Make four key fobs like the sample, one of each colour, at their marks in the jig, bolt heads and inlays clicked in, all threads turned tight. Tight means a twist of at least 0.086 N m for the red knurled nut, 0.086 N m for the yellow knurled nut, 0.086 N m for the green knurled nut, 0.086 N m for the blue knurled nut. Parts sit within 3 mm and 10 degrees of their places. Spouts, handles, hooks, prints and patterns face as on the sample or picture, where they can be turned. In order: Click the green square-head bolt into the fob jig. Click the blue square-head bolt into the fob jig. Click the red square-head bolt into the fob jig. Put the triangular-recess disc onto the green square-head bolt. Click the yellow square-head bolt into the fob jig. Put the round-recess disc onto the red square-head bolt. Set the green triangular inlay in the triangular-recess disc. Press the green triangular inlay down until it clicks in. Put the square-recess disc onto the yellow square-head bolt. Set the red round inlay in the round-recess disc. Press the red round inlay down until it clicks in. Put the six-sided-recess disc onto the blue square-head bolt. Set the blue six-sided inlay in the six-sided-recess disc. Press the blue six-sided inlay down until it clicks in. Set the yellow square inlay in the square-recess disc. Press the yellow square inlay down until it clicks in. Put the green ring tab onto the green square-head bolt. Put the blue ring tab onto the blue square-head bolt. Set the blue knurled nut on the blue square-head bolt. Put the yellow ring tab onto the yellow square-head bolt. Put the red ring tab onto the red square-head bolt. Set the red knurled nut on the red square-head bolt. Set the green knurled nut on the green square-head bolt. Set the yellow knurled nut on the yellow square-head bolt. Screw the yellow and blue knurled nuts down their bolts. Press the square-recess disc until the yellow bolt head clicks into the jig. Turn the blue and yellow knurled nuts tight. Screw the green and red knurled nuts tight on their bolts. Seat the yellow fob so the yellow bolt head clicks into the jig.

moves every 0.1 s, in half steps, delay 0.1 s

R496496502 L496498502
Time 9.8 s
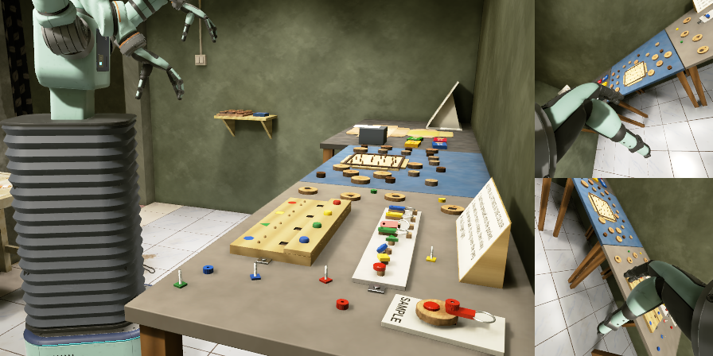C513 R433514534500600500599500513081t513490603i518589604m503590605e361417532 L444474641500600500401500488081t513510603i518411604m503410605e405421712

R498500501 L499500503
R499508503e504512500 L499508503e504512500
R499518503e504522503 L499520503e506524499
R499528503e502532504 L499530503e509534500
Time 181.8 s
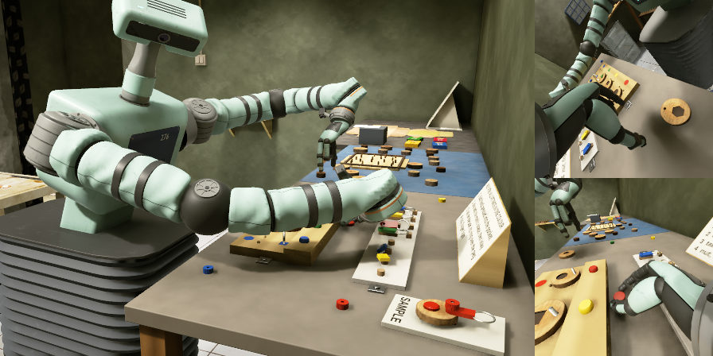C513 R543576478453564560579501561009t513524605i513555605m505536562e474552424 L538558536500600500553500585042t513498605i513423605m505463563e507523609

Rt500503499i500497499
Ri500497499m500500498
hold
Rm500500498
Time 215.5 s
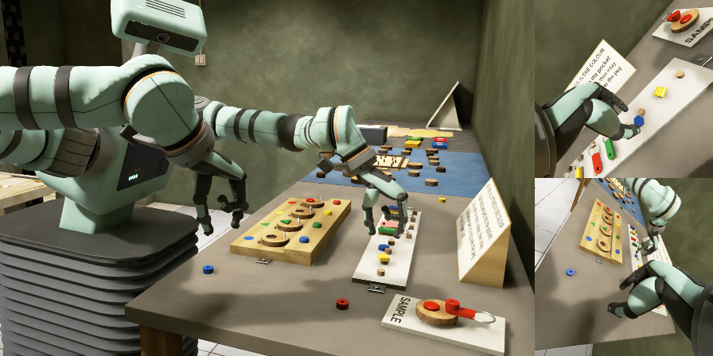C513 R483550398500600500578500562018t513518605i513561606m505536563e393509380 L551568440500600500408500539018t513482605i513440606m505463562e516535522

L498516501e498504496
L496520502
L499516503
L499510503
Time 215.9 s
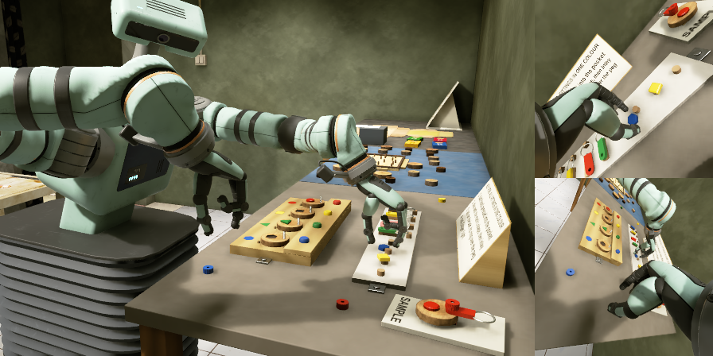C513 R483551398500600500578500562018t513518605i513561606m505536563e393509380 L551573439499600500408499539018t513482605i513440606m505463562e516536522

L497504504
L497500504
Li500501500
hold
Lt500497500i500504500
Lt500494500i500506500
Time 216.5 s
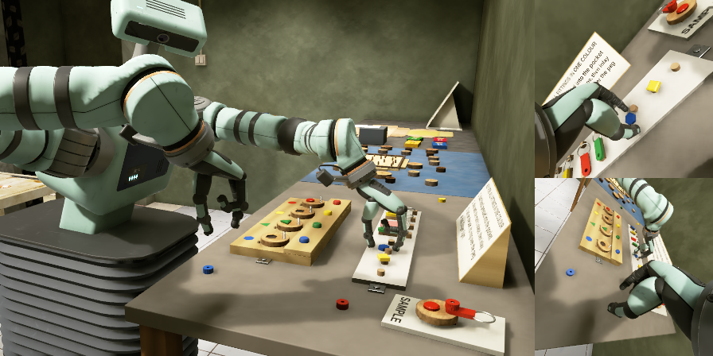C513 R483550398500600500578500562018t513518605i513561606m505536563e393509380 L551574439499600500408500539018t513482605i513440606m505463562e516537523

Lt499494500
Lt499495500i500507500
Lt499495500i500507500
Lt500495500i501508500
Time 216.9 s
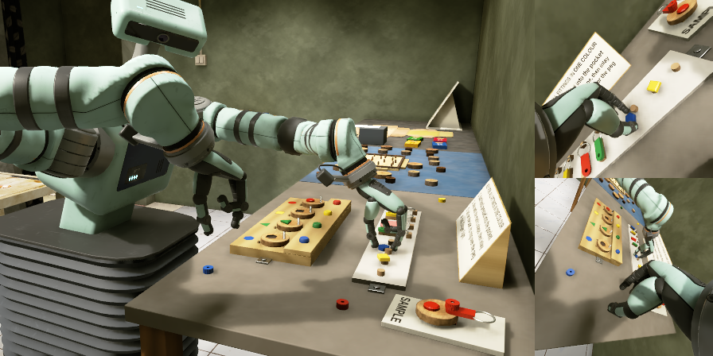C513 R483550398500600500578500562018t513518605i513561606m505536563e393509380 L551574439500600500408500539009t513475605i513444606m505463562e516537523

Lt500495500i501509499
Lt500497499i501507498
Lm500501498
hold
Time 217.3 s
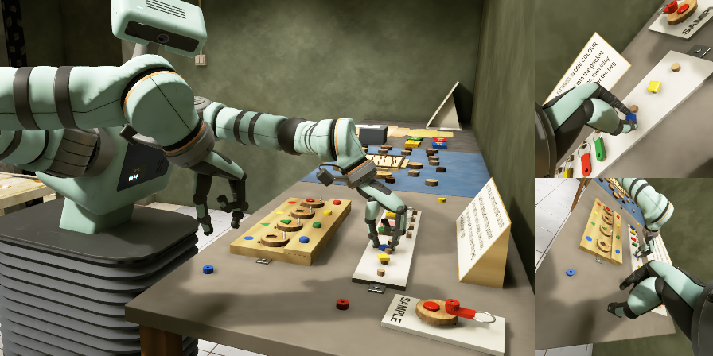C513 R483551398500600500578500562018t513518605i513561606m505536563e393509380 L551574439500600500408500539006t512474605i513447606m505463562e516537523

Lm500500497
hold
hold
L497496504
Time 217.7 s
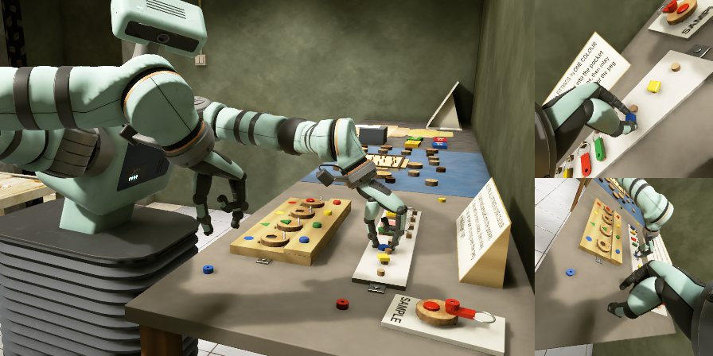C513 R483550398500600500578500562018t513518605i513561606m505536563e393509380 L551574439499600500408500539007t512475605i513448606m505463559e516537523

L497494504
L499490503
L499488503
L497492504t501496499i500503499
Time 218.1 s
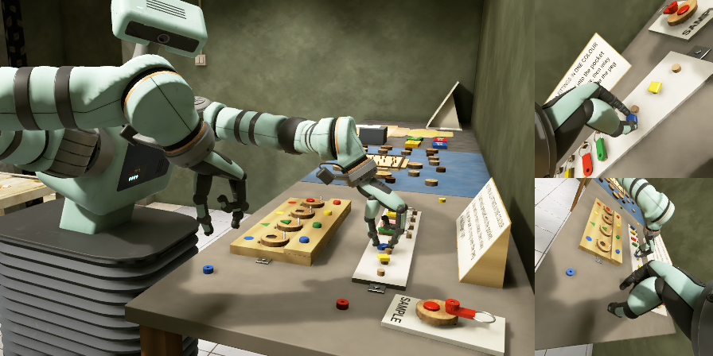C513 R483550398500600500578500562018t513518605i513561606m505536563e393510380 L551573439499600500408499539005t512474605i513450605m505463559e516537523

Li500502499
hold
hold
L499498503t500499500i500500501
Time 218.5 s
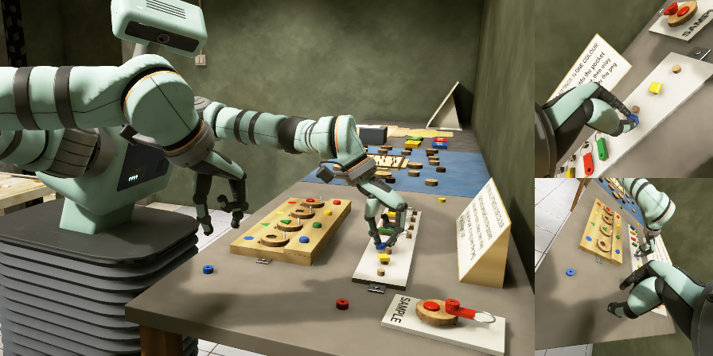C513 R483550398500600500578500562018t513518605i513561606m505536563e393509380 L551572439499600500408499539001t513471604i513452605m505463559e516536523

L499500503t500504500i500495501m500500501
Lt500509500i500490500m500500503
L497498504t500510501i499489500m500501503
L497494504t500510501m500500502
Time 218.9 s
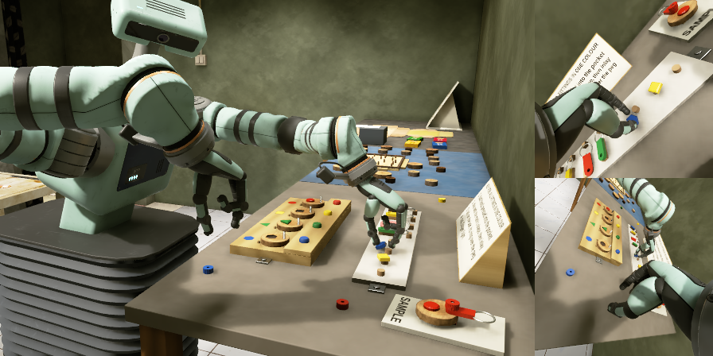C513 R483550398500600500578500562018t513518605i513561606m505536563e393509380 L551573439499600500408499539009t513476604i513445605m505463561e516536522

L497488504
L497486504t500502500
L499488503
L499492503t500499500
